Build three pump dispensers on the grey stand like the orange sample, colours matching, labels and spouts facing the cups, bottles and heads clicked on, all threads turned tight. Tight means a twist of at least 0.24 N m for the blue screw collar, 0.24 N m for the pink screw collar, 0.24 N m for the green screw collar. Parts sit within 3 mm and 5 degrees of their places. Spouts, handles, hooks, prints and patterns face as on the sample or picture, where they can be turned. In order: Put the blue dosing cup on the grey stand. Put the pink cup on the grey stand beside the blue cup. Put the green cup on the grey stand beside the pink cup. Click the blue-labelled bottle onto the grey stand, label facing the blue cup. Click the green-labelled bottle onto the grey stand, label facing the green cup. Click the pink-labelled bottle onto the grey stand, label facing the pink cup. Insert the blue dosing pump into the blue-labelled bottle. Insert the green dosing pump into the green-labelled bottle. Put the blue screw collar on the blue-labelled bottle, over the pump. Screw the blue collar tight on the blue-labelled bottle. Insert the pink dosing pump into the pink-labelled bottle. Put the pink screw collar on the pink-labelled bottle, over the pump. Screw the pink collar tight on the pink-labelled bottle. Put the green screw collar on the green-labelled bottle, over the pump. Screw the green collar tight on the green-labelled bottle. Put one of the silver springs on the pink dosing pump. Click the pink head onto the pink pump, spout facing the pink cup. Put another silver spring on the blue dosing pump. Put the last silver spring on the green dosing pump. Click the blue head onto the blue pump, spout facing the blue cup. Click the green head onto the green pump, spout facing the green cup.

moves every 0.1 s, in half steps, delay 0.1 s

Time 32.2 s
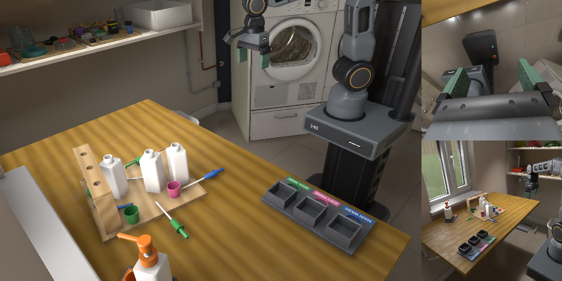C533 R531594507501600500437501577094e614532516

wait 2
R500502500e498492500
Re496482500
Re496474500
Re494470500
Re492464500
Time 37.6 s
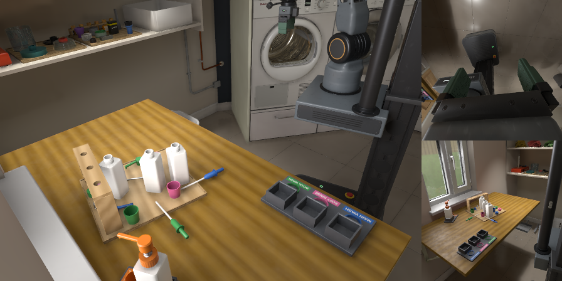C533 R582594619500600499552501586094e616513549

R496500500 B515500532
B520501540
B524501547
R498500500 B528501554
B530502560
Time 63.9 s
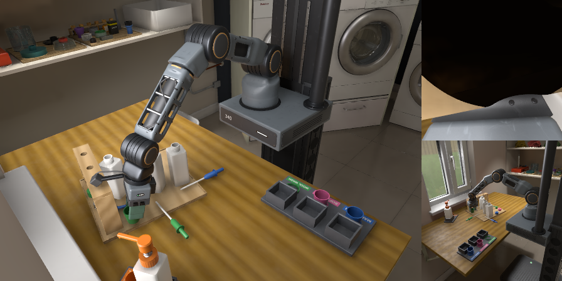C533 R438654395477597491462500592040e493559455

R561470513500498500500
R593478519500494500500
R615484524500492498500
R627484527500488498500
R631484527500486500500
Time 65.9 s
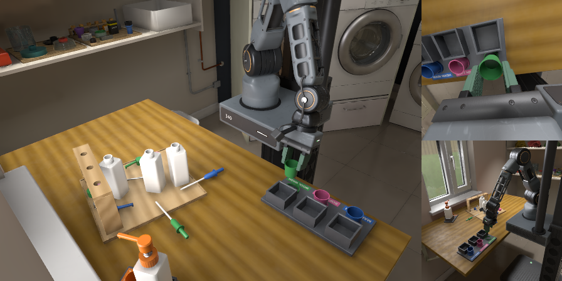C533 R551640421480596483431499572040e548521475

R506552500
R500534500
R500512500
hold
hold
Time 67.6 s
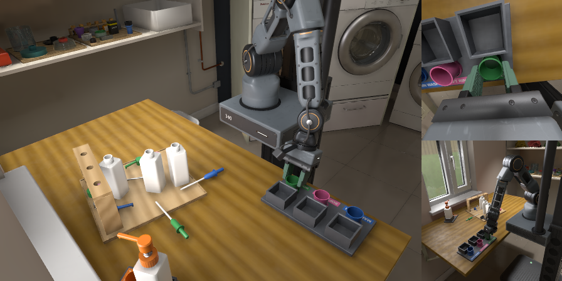C533 R552654420481597482431499572044e552529463

hold
hold
R500478500
R496454500
R478434503500504500500
R454430504500508498500
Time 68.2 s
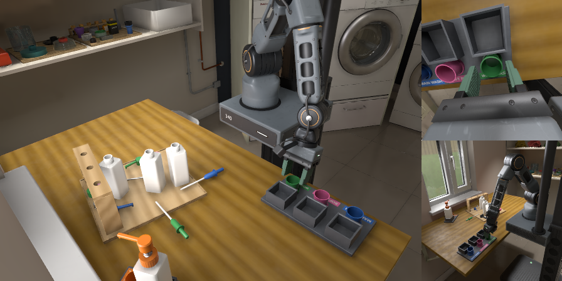C533 R552650420481597482431499572051e551527466

R422438506500518494500
R393450508501526490500
R377464511501532488500
R373472511501536488500
R371476511503538488500
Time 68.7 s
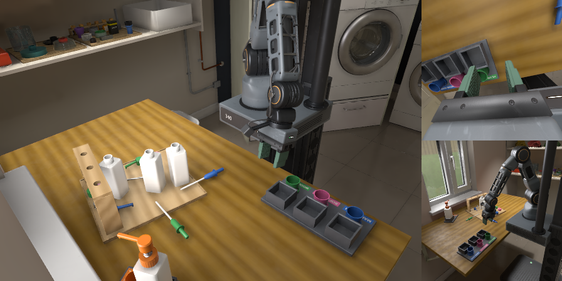C533 R531635422485598486445504583051e538518479

R371476509503538490500
R371476511503538490500
R371476511505538490518
R371476511505536490500
R369478509504536492500
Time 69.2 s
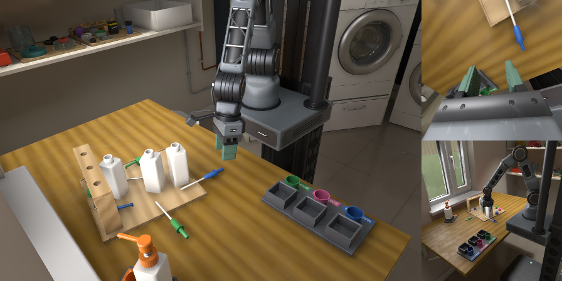C533 R499629425492599492476506597051e526518482

R371478511506538492500
R371478511506538492500
R369478511506536492500
R373480509506534494500
R389488508504524496500
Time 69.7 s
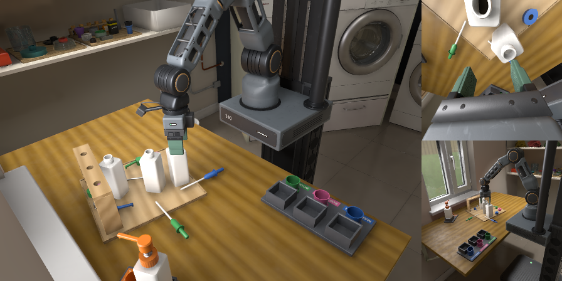C533 R466623427499600498508502600069e511523480

R411500507504514498500
R444518505502508500500
R472530502
R494524500
hold
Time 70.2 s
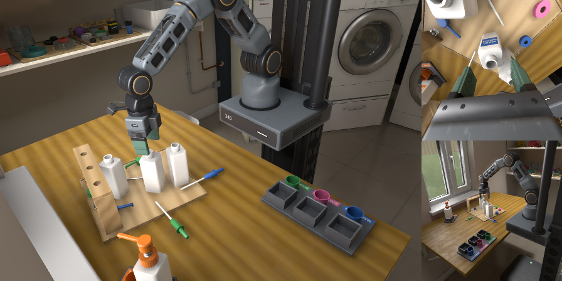C533 R447624429502600500521500598069e500531477

hold
R500500500
R500504500
R500518500
R500534500
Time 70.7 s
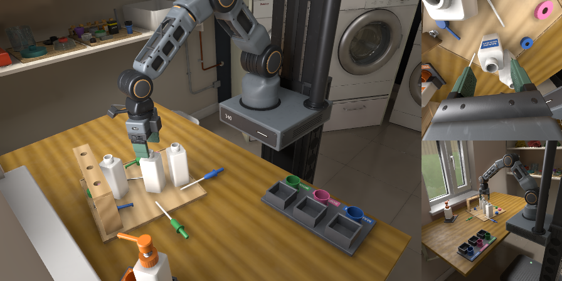C533 R447626429501600500521500598069e500531476

R500550500
R500556500500500500489
R500548500
R500532500
R500516500
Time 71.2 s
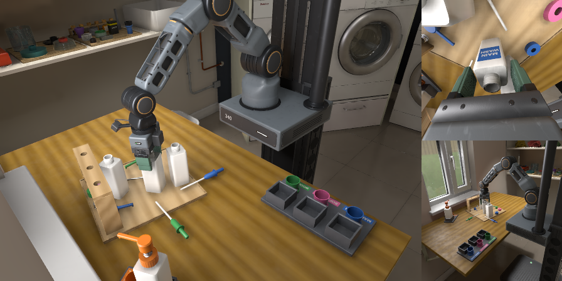C533 R447638429501600500521500598067e496536473

hold
R500500500
R500500500500500500486
hold
hold
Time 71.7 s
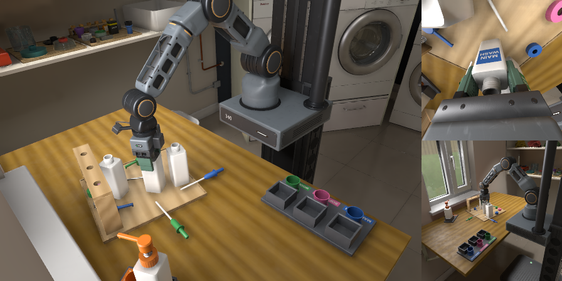C533 R447639429501600500521500598052e495537473

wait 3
R500480500
R500458500
R500422500
R500396500
R500380500
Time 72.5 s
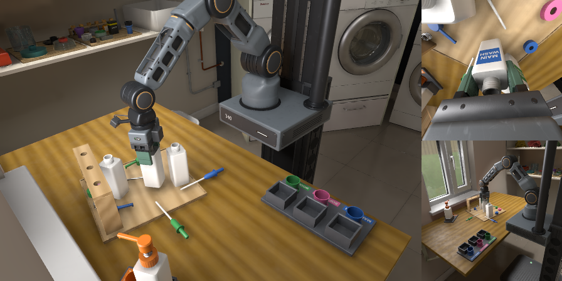C533 R447631429501600500521500598052e498533475

R502384500
R506406498
R516434493
R545464480500494500500
R574488468500482500500
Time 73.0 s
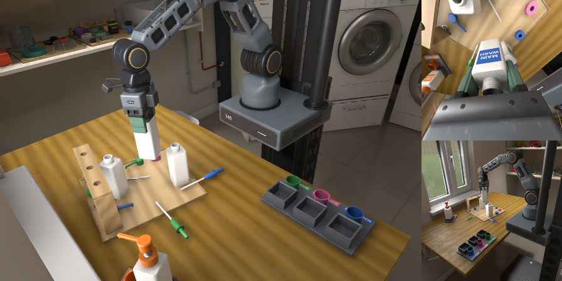C533 R448605428501600500521500598052e506525481

R594506461500458500500
R598516459500432500500
R592518461500416500500
R584516464500412498500
R578514466500412498500
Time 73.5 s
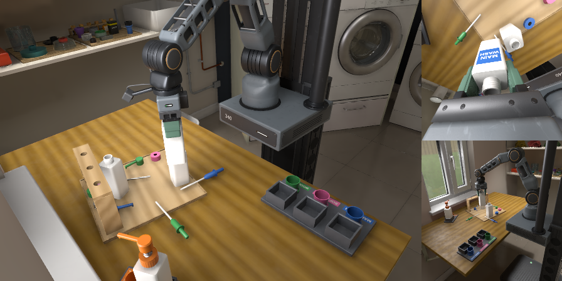C533 R470606419500600500477500597052e516521481

R578516468500412500500
R578516468500410500500
R578514468500410500500
R576514468500412498500
R578516468500412498500
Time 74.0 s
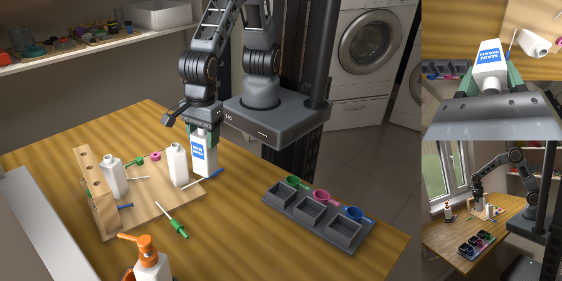C533 R491610411500600501414500551052e523521478

R578516468500412500500
R578514468500410500500
R578514468500410500500
R576514466500410498500
R576514466500412498500
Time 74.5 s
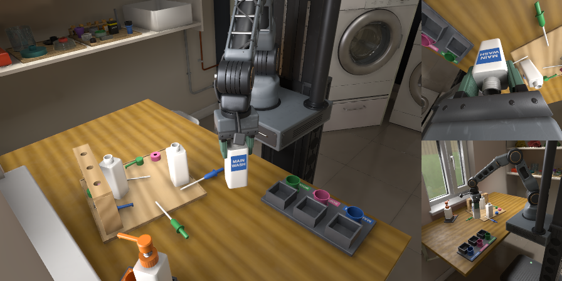C533 R511614403500600501403500474052e529522473

R578514468498412500500
R578516468498412500500
R578514468500410500500
R578514468500410498500
R578514468500410498500
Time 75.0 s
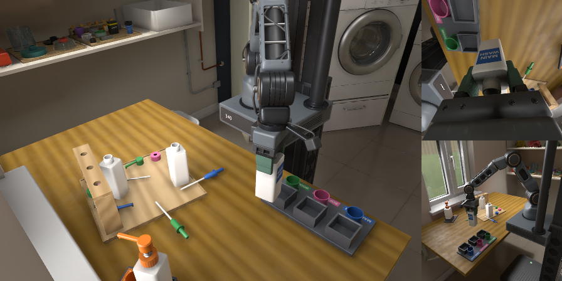C533 R531618394500600501452501412052e535525466

R576516468500412500500
R578516468500412500500
R580514466500412500500
R582514466498412500500
R592518461498422498500
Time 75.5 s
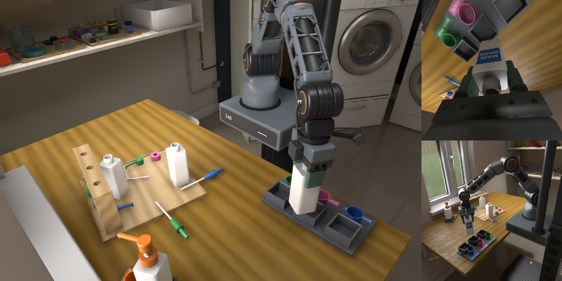C533 R551622386500600501529501404052e544532459

R598520459500436498500
R584516466500462500500
R559512477500484500500
R529504488
hold
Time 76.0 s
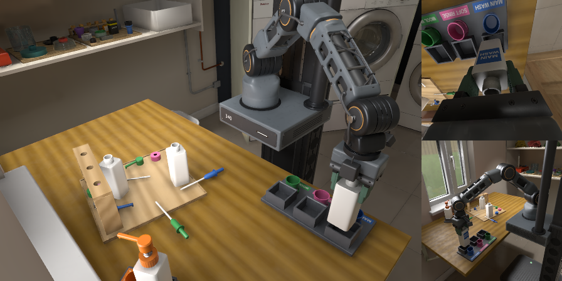C533 R573626377500600501570501428052e554541451

hold
hold
R500500500
R500502500
R500512500
R498526500
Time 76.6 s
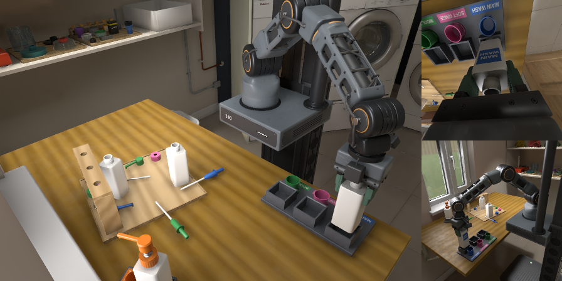C533 R574626376500600501569501428052e554542450

R498536500
R500538500
R500536500498500500500
R500534502
R500528500
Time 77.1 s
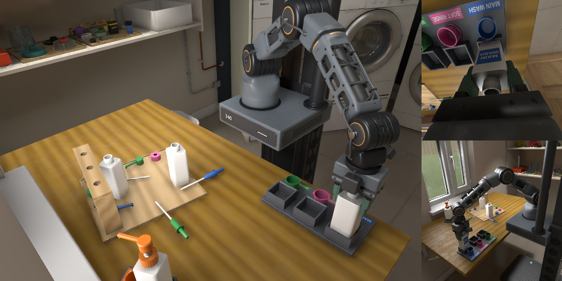C533 R574635376500600501569501428052e555546448

R500524500
R500526500
R500534500
hold
R500536500
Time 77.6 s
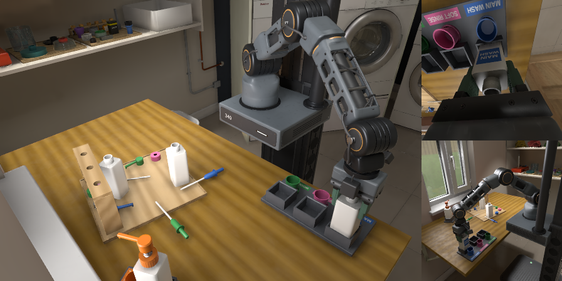C533 R574637376500600501569500428052e555547447

hold
hold
R500520500
R500510500500500500510
R500508498
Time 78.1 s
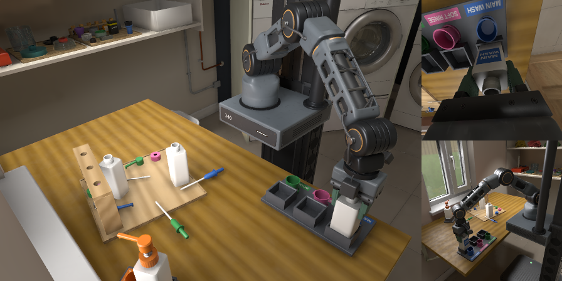C533 R574637376500600501569500428052e555547447

hold
hold
hold
hold
hold
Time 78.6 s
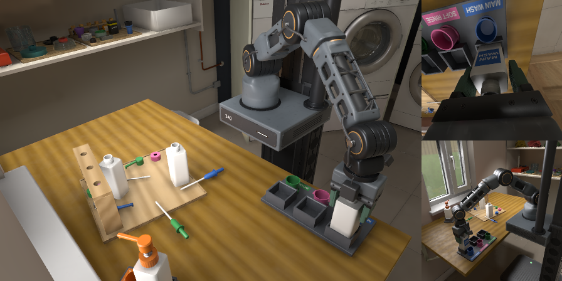C533 R574639376500600501569501428062e555547447

hold
hold
R500476502
R500452502
R498428502
R490422505
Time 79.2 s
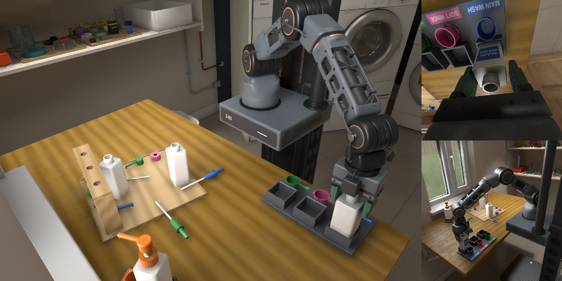C533 R574634376500600501569500428062e555545449

R469432516
R442452531500502500500
R413476547500504500500
R395492558500508500500
R384504566502510500500
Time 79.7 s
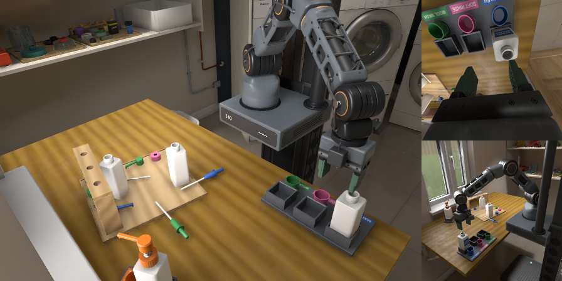C533 R563619382500600500568500427062e548534457

R382506566502512500500
R382508564500512500500
R384508564500512500500
R382510566500512500500
R382508566502514502500
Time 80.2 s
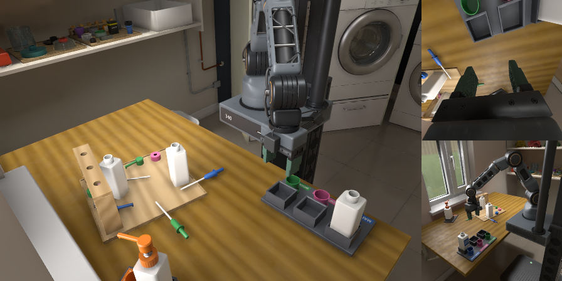C533 R533621399501600500561499421062e536524469

R382508566502514502500
R382508564500512502507
R382510564500512500500
R382508564500512500500
R382508564502512502500
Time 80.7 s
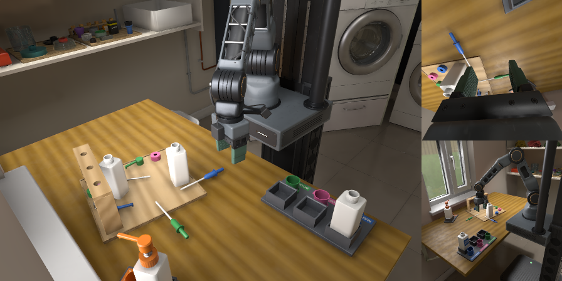C533 R503623416501600500551499414062e526520477

R382508564502512502500
R382510564502510502500
R389508560500508500500
R411506547
R438504533500502502500
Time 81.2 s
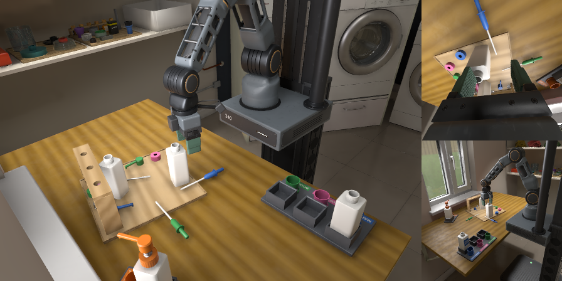C533 R474625432502600500543499410069e514521482

R467504516
hold
R498500500
hold
R500502500
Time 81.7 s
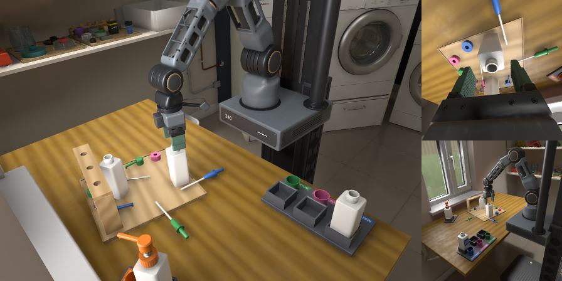C533 R465626436501600500542500409069e511522483

R500516498
R500534498500498500500
R500550500
R500556500500498500489
R500548500
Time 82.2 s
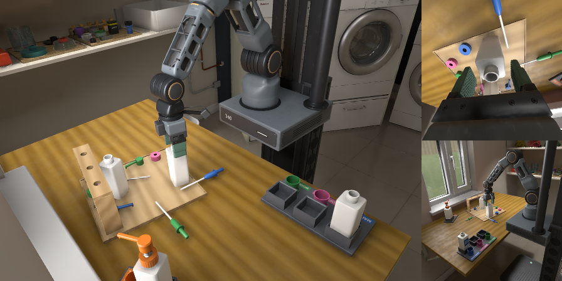C533 R465633436501600500543500410069e508525480

R500532500
R500516500500500500500
hold
R500500500
R500498500500500500485
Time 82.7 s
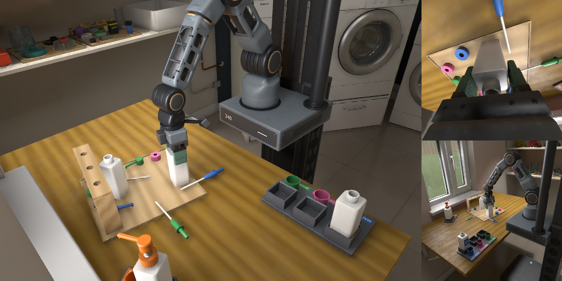C533 R465639436501600500543500410058e505528477

hold
R500500500
hold
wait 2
R504482498
R512466497500502500500
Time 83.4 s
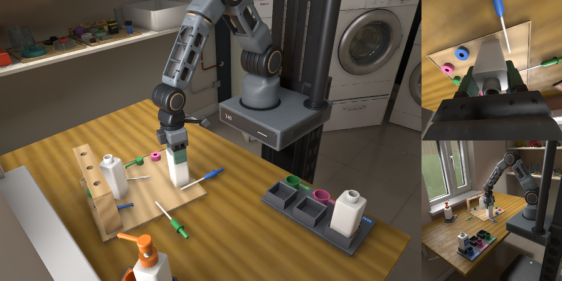C533 R465639436501600500543500410052e505528477

R541460486500514500500
R574468474500528500500
R604474464500544500500
R620480458500558498500
R627482457500566498500
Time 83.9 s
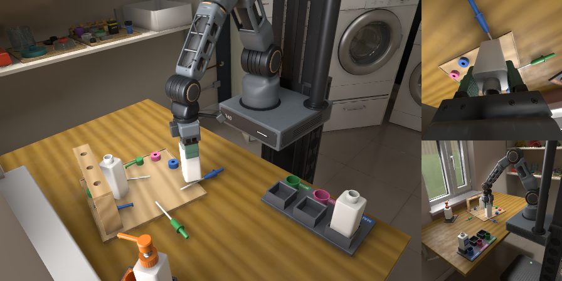C533 R479631431500600500526500403052e515522479

R629482455500568498500
R629482455500568500500
R629482455500570498500
R629484455500570498500
R627482455500566498500
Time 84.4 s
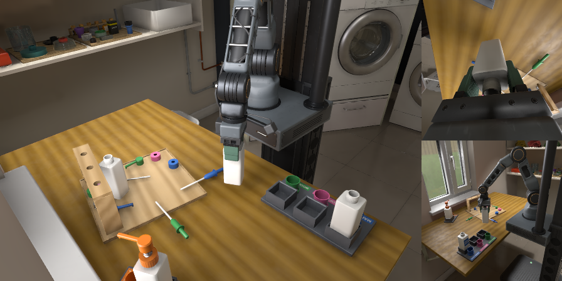C533 R512627420500600501466501406052e529519479

R620484458500556498500
R606490462498546498500
R576506472500528500500
R543520484500512500500
R516516493
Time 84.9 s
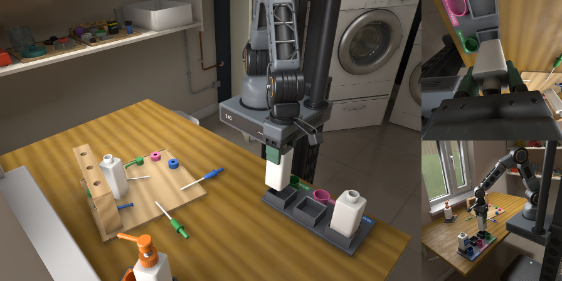C533 R540624411500600501429501430052e539520475

hold
R500500500
hold
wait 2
R498512500
R498526500
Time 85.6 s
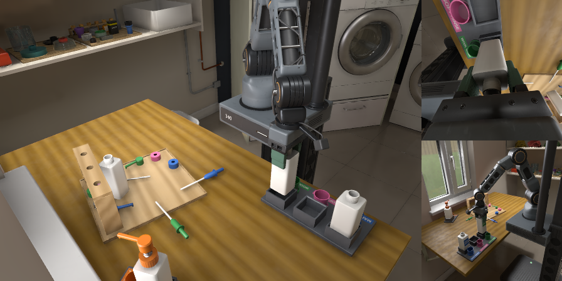C533 R542626410500600501428501431052e540521473

R498536500
R500538500
R500536500
R500534500
R500528500
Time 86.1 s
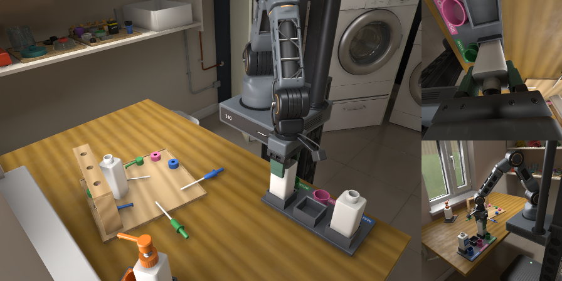C533 R542635410500600501428501431052e540524468

R500524502
R500526500
R500532500
R500534500
hold
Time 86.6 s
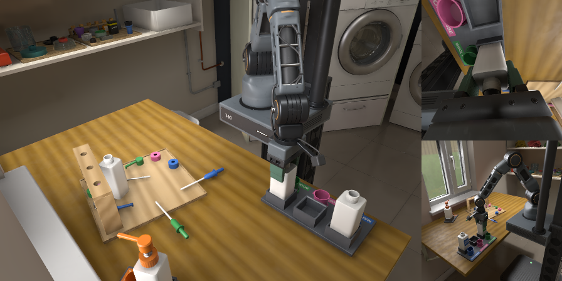C533 R542637410500600501428501431052e540526466

hold
R498520500
R498510500500500500510
R498508500
hold
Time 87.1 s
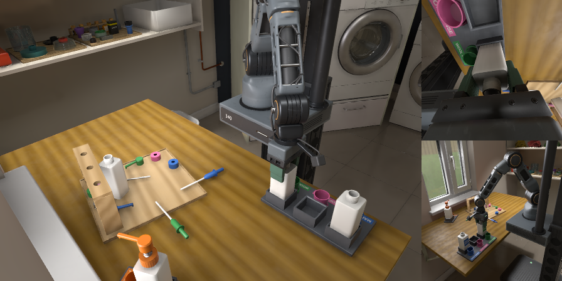C533 R542638410500600501428501431052e540526466

hold
R500500500
hold
hold
hold
R500476500
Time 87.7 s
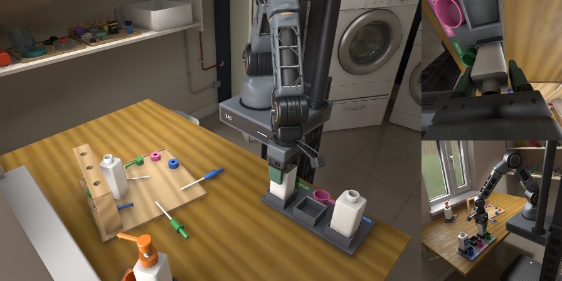C533 R542639410500600501428501431062e540526466

R500454500
R496434500
R488430503
R460440506500504500500
R429460512500508500500
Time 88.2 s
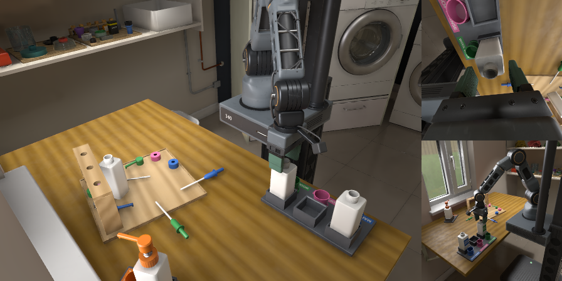C533 R541627410500600501428501431062e539521473

R397482516500518500500
R379496520500528500500
R371504521500536500500
R369506521500540500500
R369506521500542500500
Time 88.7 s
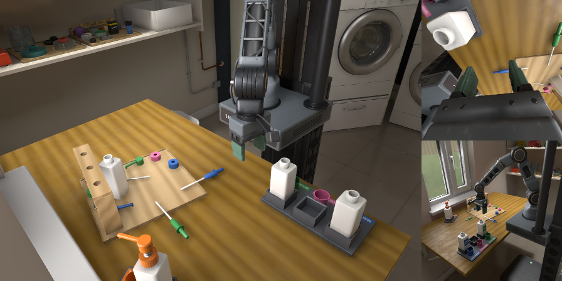C533 R515621414501600500416501445062e530519478

R369506521502544502500
R369504521502544502500
R369506521500544502500
R369506521500542502500
R367506519500542502507
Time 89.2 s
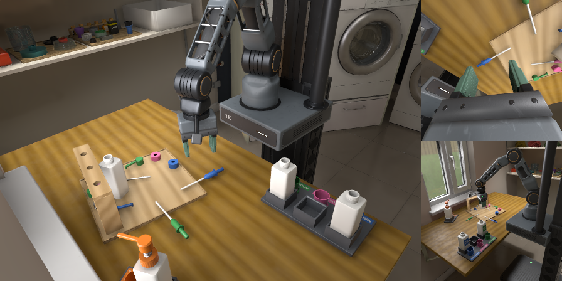C533 R482623419501600500402501481062e517523477

R367506519500542500500
R369506521500544500500
R369506521500544502500
R369506521502542502500
R371506519502536502500
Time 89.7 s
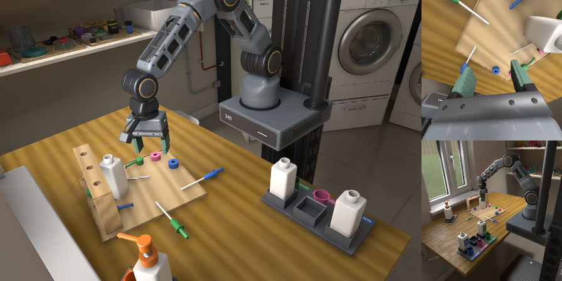C533 R448624424502600500402502519069e500532475

R379506518500528502500
R403504515500516502500
R433502510
R466502504500502500500
hold
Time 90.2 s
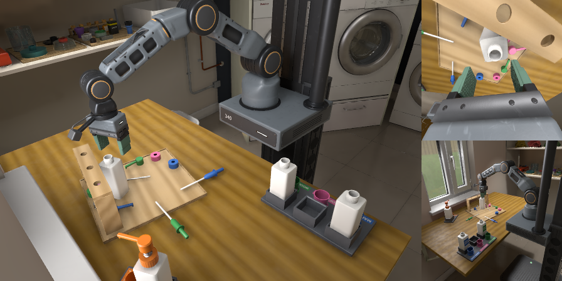C533 R421624429501600500408501538069e485546474

hold
hold
R500518498
R500536498
R500554498
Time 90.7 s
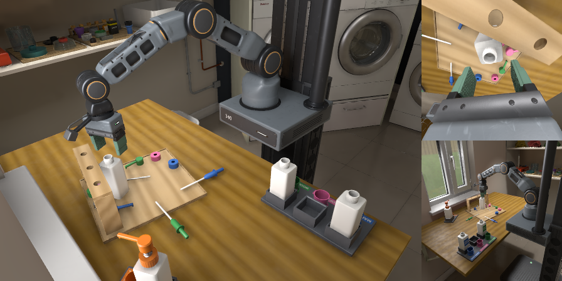C533 R419626429501600500408501539069e484547473

R500558498500500502489
R500552500
R500536500
R500518502
hold
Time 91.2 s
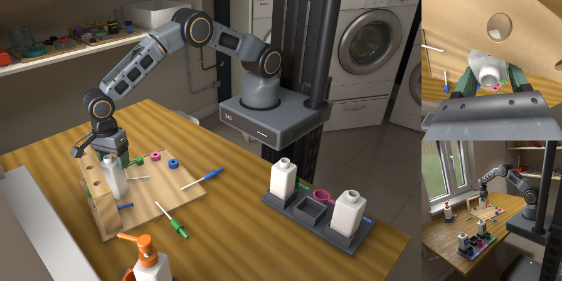C533 R419638428501600500408501539058e482552472

hold
R500498500500500500485
hold
hold
hold
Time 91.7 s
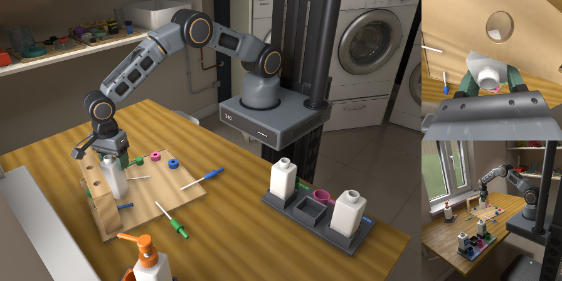C533 R419639429501600500408501539052e482553472

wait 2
R514488493
R533472486
R559450475
R578434468
R590424461
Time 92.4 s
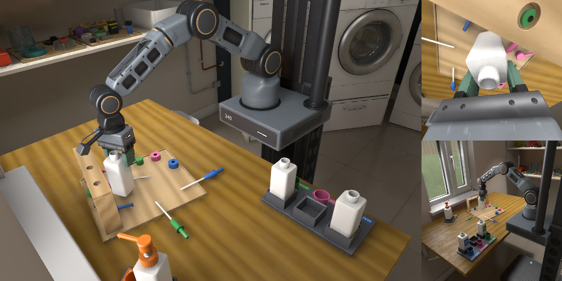C533 R428632425500600500408500539052e486547471

R594422461500502498500
R596424461500510498500
R598428461500520498500
R602432461500536498500
R604434462500548500500
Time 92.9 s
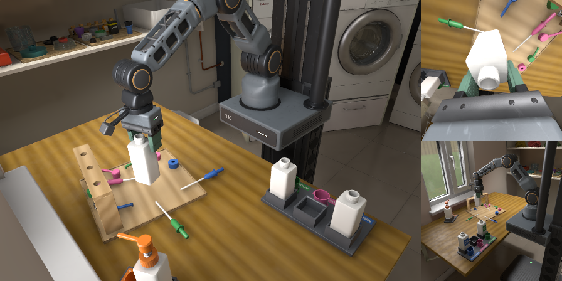C533 R452613415501600500412500548052e503532473

R606438462500556500500
R610444462500560498500
R612452464500562498500
R616458466500562498500
R618464466498562500500
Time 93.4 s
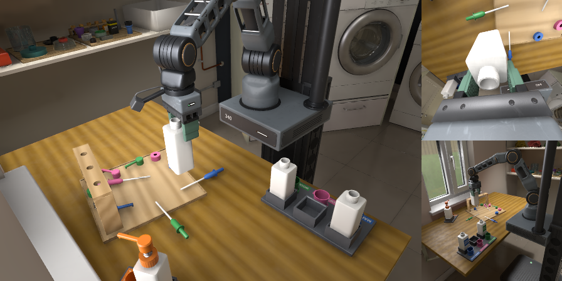C533 R481598406501600501447500585052e518523475

R622472467500562500500
R624482469500562498500
R624492471500560498500
R624500475500560498500
R625506477500562500500
